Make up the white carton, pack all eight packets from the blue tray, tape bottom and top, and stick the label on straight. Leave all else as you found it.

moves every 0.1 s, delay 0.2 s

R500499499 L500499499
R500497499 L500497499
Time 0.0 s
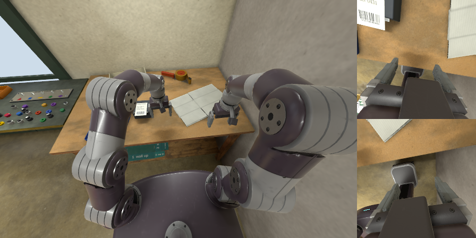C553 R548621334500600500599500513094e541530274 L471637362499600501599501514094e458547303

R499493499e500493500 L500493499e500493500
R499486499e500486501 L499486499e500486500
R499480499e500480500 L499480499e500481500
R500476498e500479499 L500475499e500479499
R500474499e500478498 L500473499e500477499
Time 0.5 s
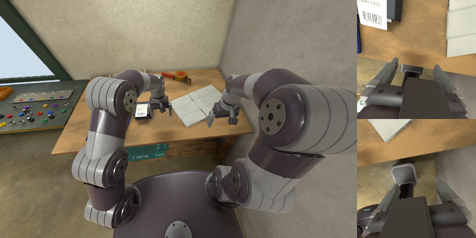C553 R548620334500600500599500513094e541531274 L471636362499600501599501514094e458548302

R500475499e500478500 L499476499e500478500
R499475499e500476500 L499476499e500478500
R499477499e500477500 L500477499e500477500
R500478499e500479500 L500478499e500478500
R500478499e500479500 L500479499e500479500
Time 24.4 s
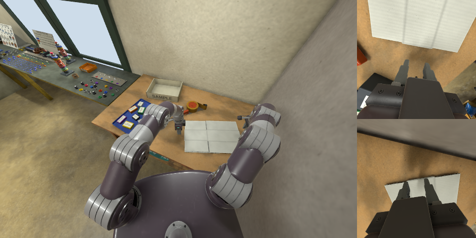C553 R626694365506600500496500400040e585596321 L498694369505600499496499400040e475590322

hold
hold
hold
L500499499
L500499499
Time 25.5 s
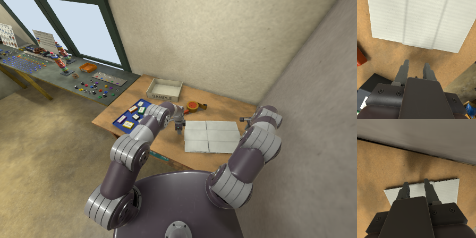C553 R627699366506600499496500400040e586601322 L500699370505600499496499400040e477596323

R497518499501500499500 L502519499
R497514498 L501515499
R498511499 L500511499
R499509500 L500509499
L500506499
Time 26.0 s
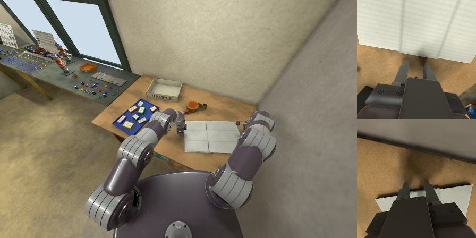C553 R626708366507600499496500400040e586609323 L501709371505600500496500400040e478606323

R499502499
hold
hold
hold
hold
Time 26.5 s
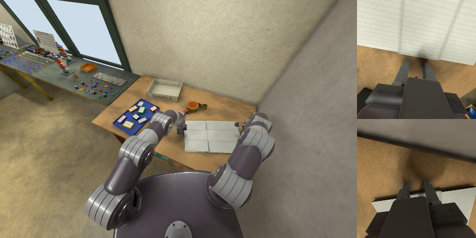C553 R626711366507600500496500400040e586611324 L501710372504600501496501400039e478606324

R500499500
R500499501
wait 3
R500502499
R500504500 L500505499
R500504500
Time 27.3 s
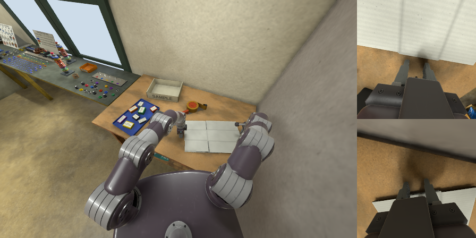C553 R626711367507600500496500400040e586612324 L501710372504600501496501400039e478606324

hold
hold
R498501500 L502502499
R496498500 L504499499
R493497500 L507497499
R491497499 L507497498
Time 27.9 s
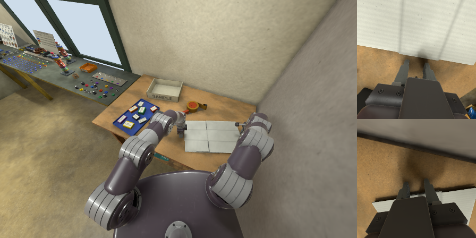C553 R625711366507600499496500400040e586611324 L502709371504600500497500400040e479606324

R491497498 L506497497
R491497498 L506498497
hold
R494501499 L504499499500501499500
R494501499
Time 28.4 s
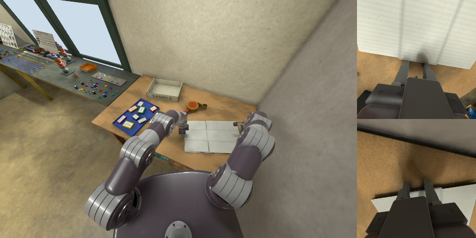C553 R623710366508600500496500400040e584608324 L504709371504600500497500400040e480606323

hold
hold
R495497498500500501500 L503499499
R495493498500500500500 L502498499500500497500
R495490499500500499500 L502498499500500496500
R495490499500500499500 L502498500500501496500
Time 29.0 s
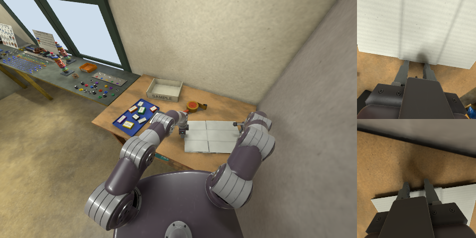C553 R623709366509600500496500400040e584607324 L504709370504600500496500400040e479606323

R495489498500500499500 L502498500500501496500
R494487498499500498500
R494486498499500498500 L502497499500500497500
R494486499500500498500 L502497499500500496500
R493485499500500498500 L502498499500500496500
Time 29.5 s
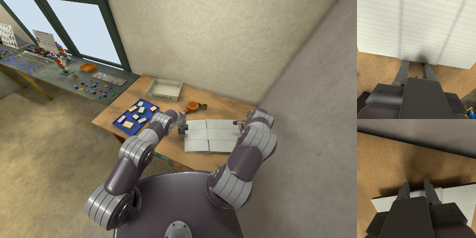C553 R622703366513599499496500400040e582600323 L504709370508600500496500400040e478606323

R491483498500500498500 L502497499500501496500
R489481497500500497500 L501497498
R486479496499500497500 L499497497500500498500
R483477496499500497500 L498498496500500498500
R481476495499500496500 L497497496
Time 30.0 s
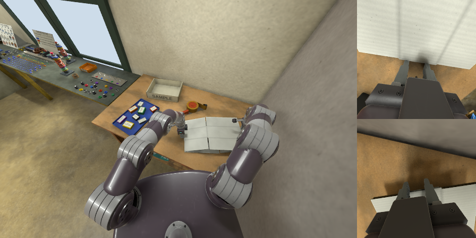C553 R619694366519598500497500400040e577591322 L504709370512599499496500400040e477604323

R477475493499500495500 L496497494
R473474492500500495500 L494497491
R467473491500500495500 L492498489500499499500
R463473489499500495500e470477488 L490497488500499497500
R460475488499499494500e469480485 L489496487500500493500
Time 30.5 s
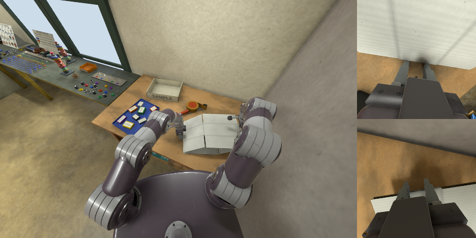C553 R607679363530595500497501400040e566576318 L501709366513599500497500400040e475601323

R458477488499499494500 L489496486500500488500
R457481488499500495500 L488496487500499486500
R456484488499500495500 L488496487499499486500
R456486488500500495500 L489496487499500485500
R456488488500499495500 L489496487500500485500
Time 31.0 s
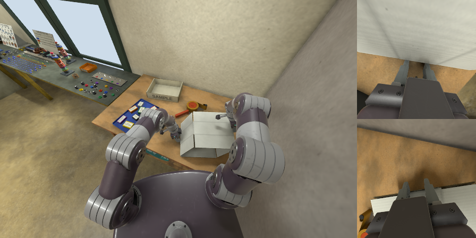C553 R588669359540592499498500400040e550567310 L495708360530595500498500400040e466596322

R455490488499499495500 L488496487500499485500
R454493489499500495500 L488496488500499485500
R454497490500500495500 L489497489500499485500
R454501491500500495500 L490497491500500485500
R454504493499500495500 L490497492500500484500
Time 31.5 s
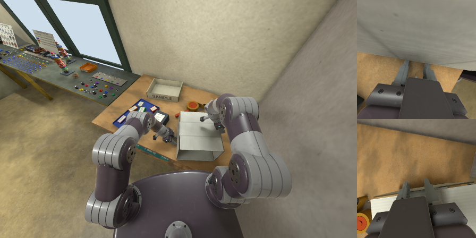C553 R564664353550587500499500400040e536564305 L490706354554584500499500400040e453599319

R455507494499500495500 L491497494500500485500
R456512496500499496500 L491498495500499486500
R458517497500499497500e484505508 L491498497500499488500e482515505
R460524498500500497500 L491499500500500492500
R466524499 L493500499499500496500
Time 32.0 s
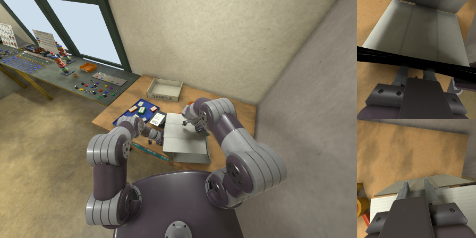C553 R540668351558581500500500400040e522569308 L485706350575566500500501400040e442607320

R491506500 L499500498
R516489499500500503500 L507498498500501502500
R533482499500500504500 L511499498500501507500
R538481499500500505500 L509500498500500509500
R537483499500500505500 L506500499501500511500
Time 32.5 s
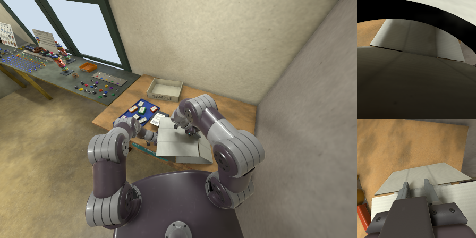C553 R536671350560580500500500400040e520567312 L484706350578563499499500400040e443607320

R537486499500500504500 L504500500501500513500
R538490500500500504500 L503500499500500515500
R539494499500500505500 L503501499500500516500
R540498499500500505500 L503501499500500517500
R541502499500500506500 L502501499500500517500
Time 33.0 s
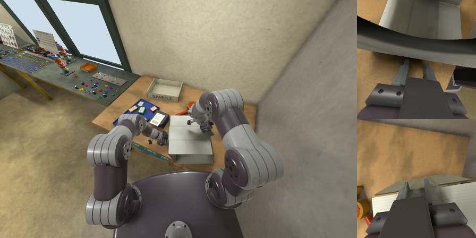C553 R555664350552586500500500400040e534559308 L486706350562579500499501400040e451598320

R539507499500500506500 L500501499500500516500
R536510499500500505500 L498501500500500514500
R534512499500501505500 L495501500500500513500
R534512499500501505500 L492500500500500513500
R534508499500500504500 L490497499500500512500
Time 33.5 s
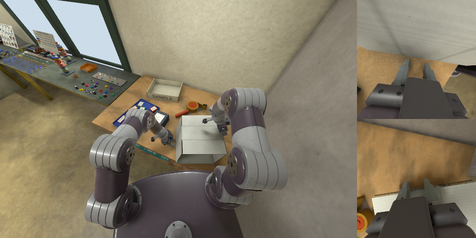C553 R575666350542591500500500400040e547559309 L486707351537593500500501400040e460592320

R532506499501500503500 L489496498500500510500
R520503498501500502500 L492497498500500506500
hold
hold
hold
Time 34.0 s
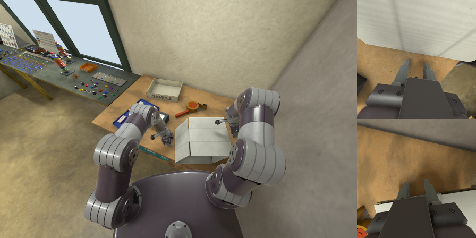C553 R590671350535594500500500400040e555561310 L482706350521598500500501400040e463587321

hold
hold
R500499499
hold
R498497499 L499496499
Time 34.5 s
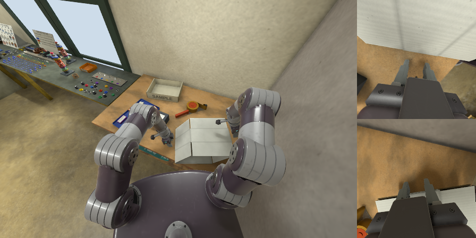C553 R590671350535594500500500400040e555561310 L482706350521598500500500400040e463588321

R494485499 L498480499
R489473499 L498464499
R486467498 L498456499
R487468498 L497454499
R492481498 L497454499
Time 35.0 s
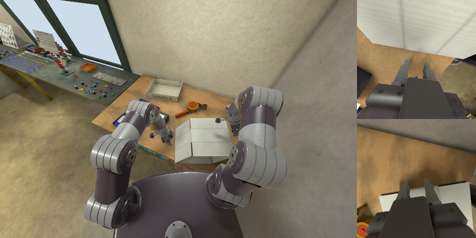C553 R586661350536593500500500400040e552555306 L481694350521598501500501400040e462577317

R497493499 L498454499
L498454500
L498458500
L498473499
R499499499
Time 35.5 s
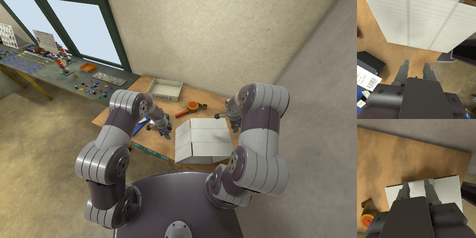C553 R584657350536593500500500400040e550552304 L480672350521598501500501400040e459559309

L499498499
hold
hold
hold
hold
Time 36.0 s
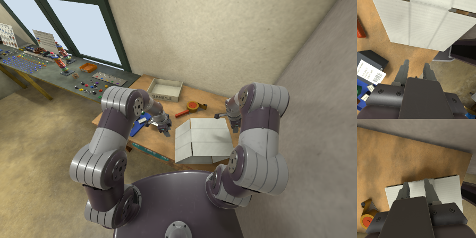C553 R584657350536593500500500400040e550552304 L480668350521598500500500400040e459557308

R499499498
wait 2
B500500499
B503498490
B509495474
B514491456
B518488444
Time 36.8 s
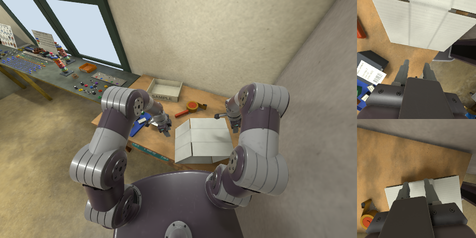C553 R585656350536593500500500400040e552552305 L480667351521598501500501400040e461558310

B520486438
B520486438
B518488446
B514491458
B507495476
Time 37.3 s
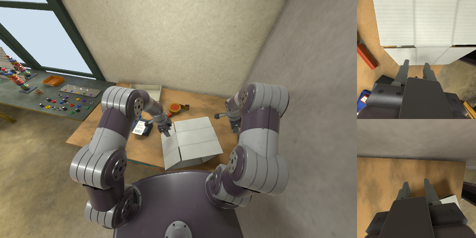C553 R584657350535594500500500400040e550552303 L480668350521598500500500400040e458557307

hold
hold
hold
hold
hold
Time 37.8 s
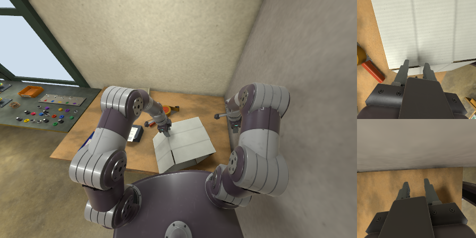C553 R584656350536593500500500400040e551552304 L480667350521598501500501400040e459557308

hold
hold
R499498498500500500500
hold
hold
